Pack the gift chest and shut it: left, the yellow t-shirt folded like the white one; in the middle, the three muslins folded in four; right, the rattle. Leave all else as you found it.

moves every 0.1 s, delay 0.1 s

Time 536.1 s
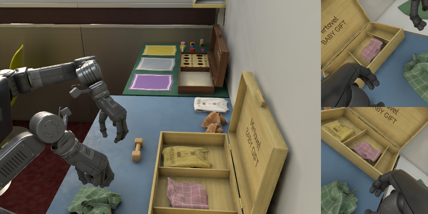C528 R443651416490599510599510502033t515523624i523571625m506571625r490540566l478539559e371632362 L448651472487599496410490542034t515477624i523429626m507429626r490460566l479461559e414621560

hold
R503500502
hold
hold
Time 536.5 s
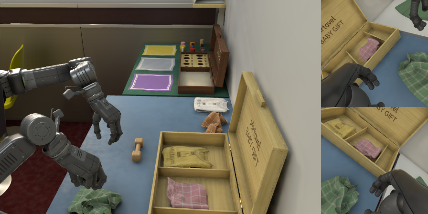C528 R441652416489599510599511502033t515523624i523571625m506571625r490540566l478539559e368632361 L446651472486599495410489542034t515477624i523429626m507429626r490460566l479461559e410622558

R495497499500500499500
hold
hold
hold
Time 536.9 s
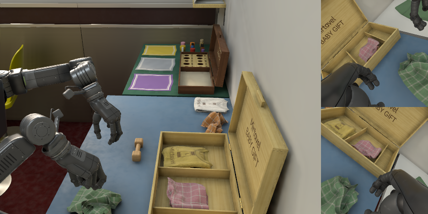C528 R440651415490599510599510502033t515523624i523571625m506571625r490540566l478539559e367632360 L445651471487599495410490542034t515477624i523429626m507429626r490460566l479461559e410621558

R500499502
hold
Rt500498500i500503500m500502500 Lt500496500i500505500m500505500
R498499500 L499499500500502499500t500495500i500506500m500506500
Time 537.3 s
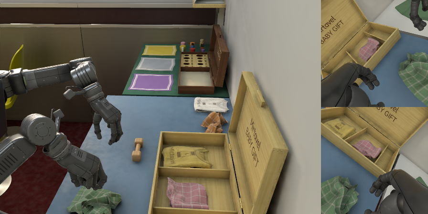C528 R441651415490599510599510502033t515523624i523571625m506571625r490540566l478539559e367632361 L445651471486599495410490542034t515477624i523429626m507429626r490460566l479461559e410621558

R497499499501501500500i500502500 L499499498501505499500i500506500m500506500
R495500497501502499500 L500500497502508499500t500496500i500504500m500505500
R494500496501502499500 L500500495503511498500t499500500i500501500m500502500
R493501495501502499500 L500501494503513497500t500491498i500505499m500505498r500500499l500500499
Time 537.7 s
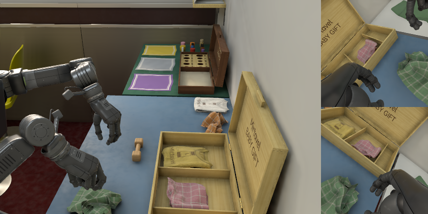C528 R440651414490599511600510501038t515521624i523573625m506573625r490540566l478539559e366632360 L445651470487599498413490547021t515472624i523436626m507436626r490460566l479461559e410621557

R492501496502503499500 L499502493503515497500t500498500i500501500m500501500r500500501l500501500
R492501495502503499500 L500502493503516496500t501494499i500504499m500503499r500500499l501500500
R493500495502503499500 L500501493503516496500t500502501i500499500m500498500r500500501
R493500495502502499500 L499501493502515496500
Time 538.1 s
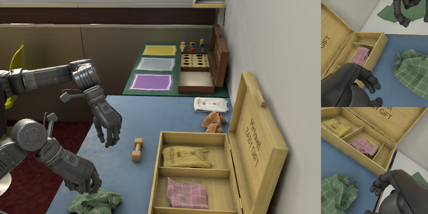C528 R437652412492599514600508497038t515521624i523573625m506573625r490540566l478539559e361633357 L446652467493600506426491566012t515467624i523440625m507439625r490460565l479461559e411622554

R493501496502502499500 L499502493502515496500
R493501496501502499500 L499502493502515496500
R493501497501502499500 L499502493501515496500
R494501497501502499500 L499502494501515496500
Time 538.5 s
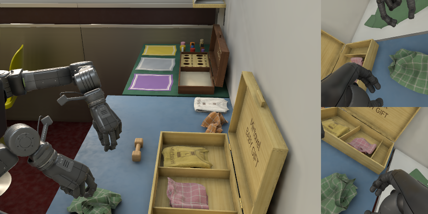C528 R434653410494598517600507494038t515521624i523573625m506573625r490540566l478539559e356634354 L446654464500600510442492581017t515469624i523438625m507437625r490460566l479461559e412624552

R494501497501501499500 L499503494501516496500
R494501497501501499500 L499502493500516496500e501502496
R494501497502501499500 L499503493500515496500
R494501499 L499502493500515495500
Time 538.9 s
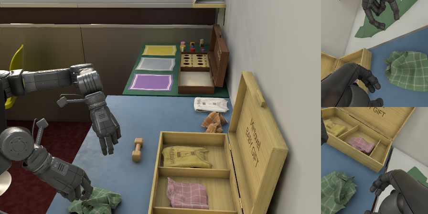C528 R432654408496598519600506492038t515521624i523573625m506573625r490540566l478539559e354634353 L447655461507599510459494591017t515469624i524438625m507437625r490460566l479461559e412625550

R495500499501500499500 L498503494500515496500
R495500499501500499500 L498503494499515496500
R495501499501500499500 L498503494499515496500
R495501499501500498500 L498503494498515495500
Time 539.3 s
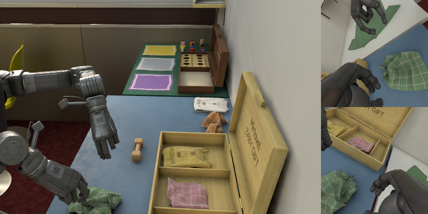C528 R430655407497598521600504492038t515521624i523573625m506573625r490540566l478539559e349634351 L447657457516598507482496598017t515469624i524438625m507437625r490460566l479461559e412628549

R495501499 L498504494498515495500
R495501499501500499500 L498504494498515495500
R495501499501500499500 L498503493498515495500
R495502499501500499500 L498504494498515495500
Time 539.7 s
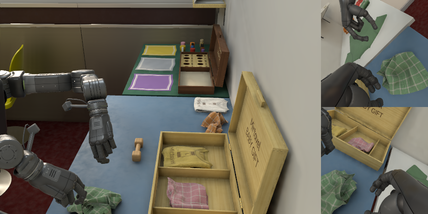C528 R429656406499598522600503492038t515521624i523573625m506573625r490540566l478539559e347634351 L447658454524597501502499600017t515469624i524438625m507437625r490460566l479461559e412631548

R496502500501500499500 L498505494498515495500
R496501500501500499500 L499505494498515494500
R496501500501500499500 L498505493498515494500
R496501500 L499505493498515494500e499506495
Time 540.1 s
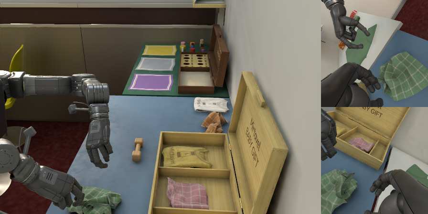C528 R427657406501597524600502492038t515521624i523573625m506573625r490540566l478539559e343635350 L447661451530595492523500597017t515469624i524438625m507437625r490460566l479461559e412635546

R496501500500500499500 L499505493497515495500e499506494
R496501500500500499500 L499506494497515495500
R497501501 L498507493498515494500
R498500501 L499507492498515494500
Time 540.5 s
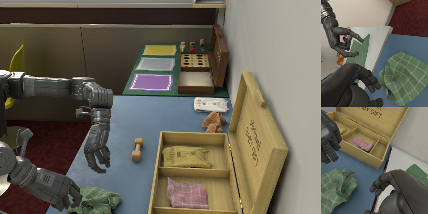C528 R426658405502597524600500492038t515521624i523573625m506573625r490540566l478539559e341634349 L447663447535592482544501590017t515469624i524438625m507437625r490460566l479461559e412638544

R497500501 L500507492497515495500
R497501501 L500508492496515496500
R497501502 L500509492496515496500
L501509492496515496500
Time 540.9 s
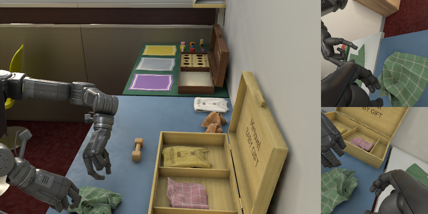C528 R425659405502597524600500492038t515521624i523573625m506573625r490540566l478539559e340634349 L447667443536588470563500578017t515469624i524438625m507437625r490460566l479461559e412642540

R498500501 L502509491496515496500
R498500501 L502509492496513496500
R498500501 L501507493497510497500
R498499501 L500506496498508498500
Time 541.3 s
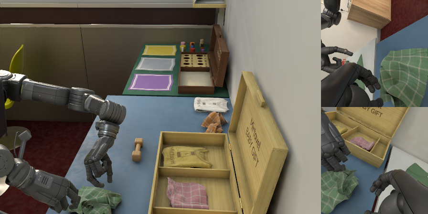C528 R425660405502597524600500492038t515521624i523573625m506573625r490540566l478539559e339634349 L448671438533584457579500562017t515469624i524438625m507437625r490460566l479461559e411646532

L500503498498505499500
hold
L499499500
hold
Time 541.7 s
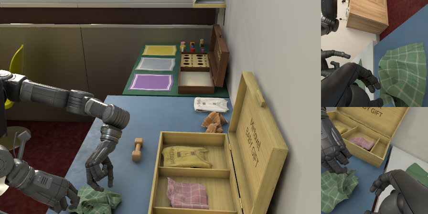C528 R425660405502597524600500492038t515521624i523573625m506573625r490540566l478539559e339634348 L448673437532583453582501557017t515469624i524438625m507437625r490460566l479461559e410647531

hold
L500499501500500502500
L501499500499499504500
L503500499498499507500
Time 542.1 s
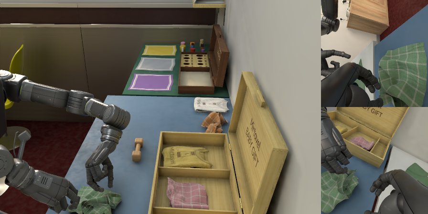C528 R425660405502597524600500492038t515521624i523573625m506573625r490540566l478539559e339634348 L448673436530583453582502557017t515469624i524438625m507437625r490460566l479461559e410647530

L504502499497498510500
L504504498497498511500e499497488
L504505497497498510500e500493489
L504504497498498507500e499493488
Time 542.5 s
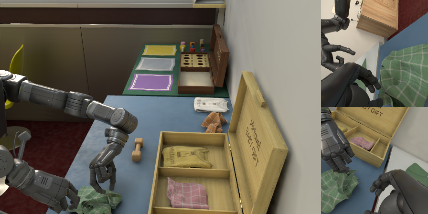C528 R425660405502597524600500492038t515521624i523573625m506573625r490540566l478539559e339634348 L450675435518585450579518559017t515469624i524438625m507437625r490460566l479461559e410646525

L503505497499499504500e498496489
L502506498e498497490
L502508498e498498491
L502506498e498497492
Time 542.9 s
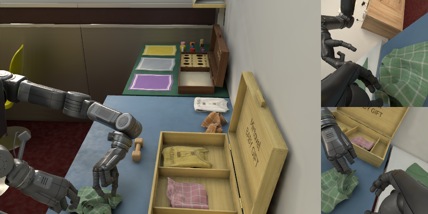C528 R425660405502597524600500492038t515521624i523573625m506573625r490540566l478539559e339634348 L451678434515585450578521559017t515469624i524438625m507437625r490460566l479461559e410645522

L501506499e499498493
L500504499e499498494
L500502500e499498496
Le499498497
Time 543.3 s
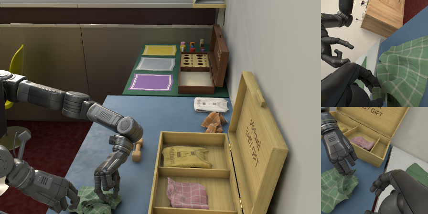C528 R425660405502597524600500492038t515521624i523573625m506573625r490540566l478539559e339634348 L452680433516585450578521559017t515469624i524438625m507437625r490460566l479461559e409644520

hold
hold
L498500501
hold
hold
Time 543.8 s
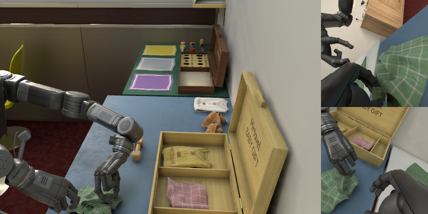C528 R425660405502597524600500492038t515521624i523573625m506573625r490540566l478539559e339634348 L452681433516585450578521559017t515469624i524438625m507437625r490460566l479461559e409643520

hold
L498500501t500497500i500502500m500502500
L497500500t500495500i500504500m500504500
L496500499t500495500i500504500e500497500
L496499499t500495500i500505500m500504500e501495501
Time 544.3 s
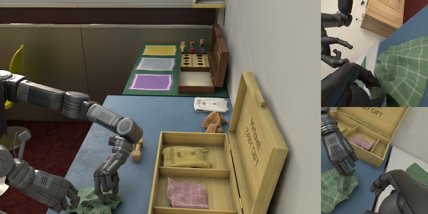C528 R425660405502597524600500492038t515521624i523573625m506573625r490540566l478539559e339634348 L452681432516585450578521559010t515465624i524441625m507440625r490460566l479461559e409644520

L496498499t500495500i500505500m500504500e501496500
L496498499t500495500i500505500m500504500e500497500
Lt500495500i500505500m500504500
Lt500495500i500505500m500505500
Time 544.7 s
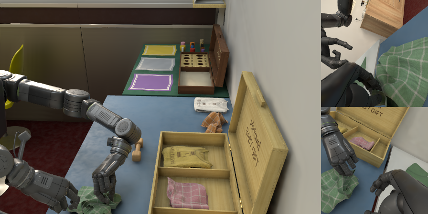C528 R425660405502597524600500492038t515521624i523573625m506573625r490540566l478539559e339634348 L450681431516585450578521559000t515460625i524446626m507444625r490460566l479461559e410642521

Lt500494499i500506499m500505500
Lt500493499i499506498m500505500
Lt500497498m500506499
L499498501t501490496i498506498m499505497r500500499
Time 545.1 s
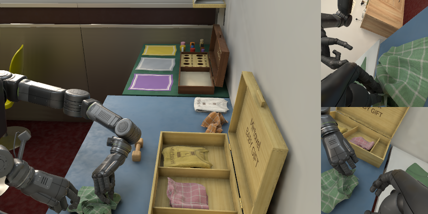C528 R425660405502597524600500492038t515521624i523573625m506573625r490540566l478539559e339634348 L450681431516585450578521559000t514461626i525449626m507448627r490460566l479461559e410642521

Lt503477491i496511496m498510494r500500497l500500498
Lt505465484i495515493m498514491
Lt506464482i494517492m498515491r500500497l500500497
Lm499515491r500500497
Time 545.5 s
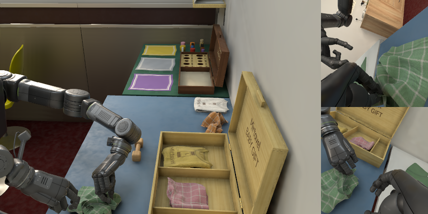C528 R425660405502597524600500492038t515521624i523573625m506573625r490540566l478539559e339634348 L451681431516585450578521559000t513457625i524451625m506450625r490460563l479461557e410642521

Lt506467483r500500497l501500498
Lr500500497l501499498
Li493514493r500500497l500499498
Ll500500498
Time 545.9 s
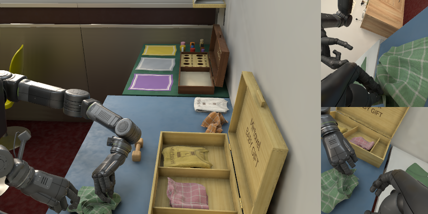C528 R425660405502597524600500492038t515521624i523573625m506573625r490540566l478539559e339634348 L451681431516585450578521559000t514457624i526453625m507449625r490460559l479460554e410642521

Lr500499497l500500498
Li493513494l500499498
hold
L499497502500499500500r499499499l500499499
L500494502501497500500i494514493
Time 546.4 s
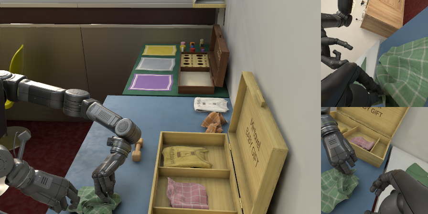C528 R425660405502597524600500492038t515521624i523573625m506573625r490540566l478539559e339634348 L450681431516585450577521560000t513457624i524453625m506449625r490459557l479459551e410642521

L501489503503494499500r499498499
L502486504505492498500
L502484505506490499500
L502484505506488499500
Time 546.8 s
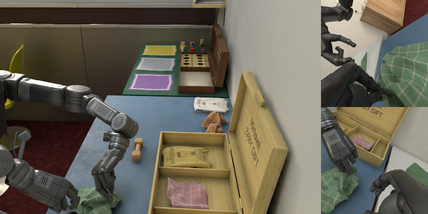C528 R425660405502597524600500492038t515521624i523573625m506573625r490540566l478539559e339634348 L452677432521587456572516567000t514456624i524453625m506449625r490457556l478458551e411639525

R499499501 L503486505506487499500
L504489506506487500500
L504490506506487502500
L504491507506487503500e501482503
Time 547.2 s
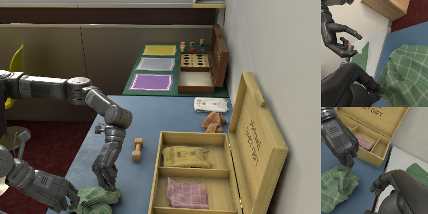C528 R425660405502597524600500492038t515521624i523573625m506573625r490540566l478539559e339634348 L454672435528591469558509581000t514456624i525452625m506449625r490457556l478458551e412633530

L504491507505487504500
L504492507505487504500
L504493508505487505500
L504494508504487505500
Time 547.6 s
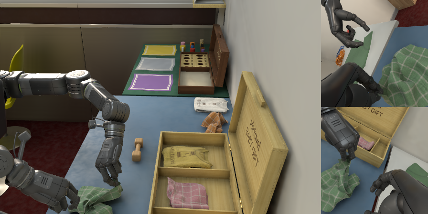C528 R425660405502597524600500492038t515521624i523573625m506573625r490540566l478539559e339634348 L456669438527595483539505592000t514455624i525452625m506449625r490457556l478458551e412625531

L505495508504487505500
L506496508503487505500
L507496508503487506500
L508497509503487506500
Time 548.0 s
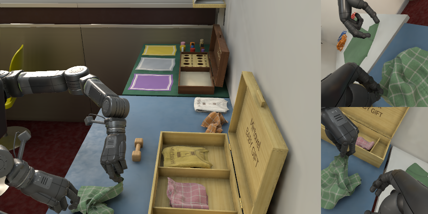C528 R425660405502597524600500492038t515521624i523573625m506573625r490540566l478539559e339634348 L459668442521597493521503598000t514455624i525452625m506449625r490457556l478458551e412622531

L508497509502488506500
L508497509502488507500
L509498509501487508500e499496494
L510498509501488508500e498496493
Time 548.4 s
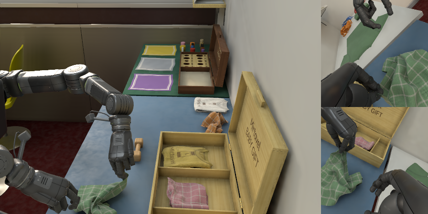C528 R425660405502597524600500492038t515521624i523573625m506573625r490540566l478539559e339634348 L462667445511599499502501600000t515455624i525452625m506449625r490457556l478458551e412620530

L509498509501489507500
L507499508500491506500
L505498506500493505500
L504499505500495504500
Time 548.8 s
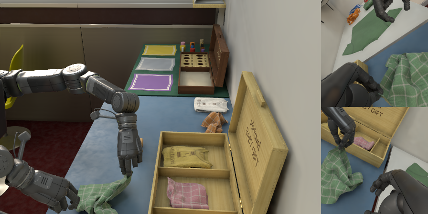C528 R425660405502597524600500492038t515521624i523573625m506573625r490540566l478539559e339634348 L465667448503600500490500599000t515455624i525452625m506449625r490457556l478458551e411620529

hold
hold
hold
hold
R499499504500502500500
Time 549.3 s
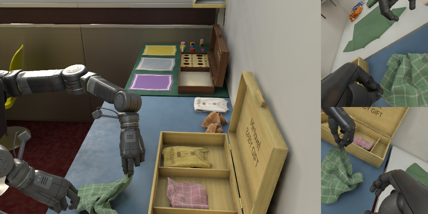C528 R425660405502597524600500492038t515521624i523573625m506573625r490540566l478539559e339634348 L466667448500600500487500599000t515454624i525452625m506449625r490457556l478458551e411620528

R499500508499504500500
R498502513498506500500
R497503517498508500500
R497504521497510500500
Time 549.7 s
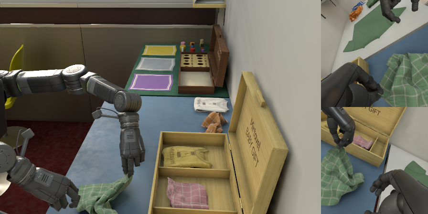C528 R424661410504597523599500483038t515521624i523573625m506573625r490540566l478539559e343635350 L466667448500600500487500599000t515454624i525452625m506449625r490457556l478458551e411620528

R498504524497512501500
R498505525497513501500
R499506524497513501500
R499507524496513501500
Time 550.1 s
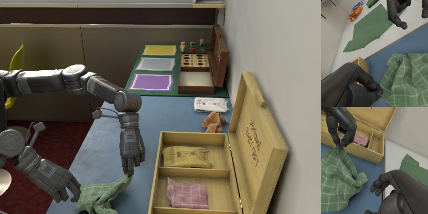C528 R424663418506598518595500468038t515521624i523573625m506573625r490540566l478539559e353637353 L466667449500600500487500599000t515454624i525452625m506449625r490457556l478458551e411620528

R500507523496513501500
R500506523497513501500e536501523
R501507522497514501500e534496524
R502507522497514501500e533492525
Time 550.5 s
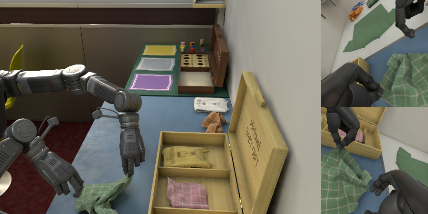C528 R424667427507599513587500450038t515521624i523573625m506573625r490540566l478539559e368639362 L466667448500600500487500599000t515454624i525452625m506449625r490457556l478458551e411620528

R502507522497514502500e532490527
R502508521497514503500e530489528
R503508520497514502500e527489528
R503509520498514502500e525488529
